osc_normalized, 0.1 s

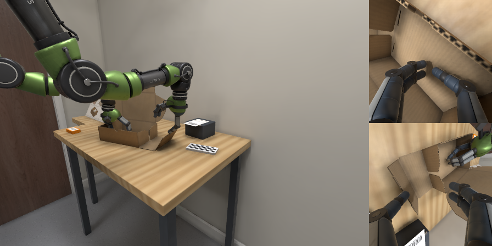R 558 -310 112, 17 66 -74, 16 72 68, 79, tips 0 -52 145, 12 44 147, -12 44 147. L 556 -83 20, 24 -44 -87, -41 76 -50, 10, tips 0 11 142, 12 -16 147, -12 -16 147. Base. Camera -103 -700 325, 88 39 -28, 40 -92 0

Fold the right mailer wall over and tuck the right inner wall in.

[0.000, 0.000, 0.000, 0.000, 0.000, 0.000, -0.25, 0.000, 0.009, 0.001, 0.000, 0.000, 0.000, 0.000, 0.000, 0.000, 0.000, 0.000, 0.000, 0.000, 0.000, 0.000, 0.23, 0.000, 0.000, 0.000, 0.000, 0.000, 0.000, 0.000, 0.000, 0.000, 0.000, 0.000, 0.000]
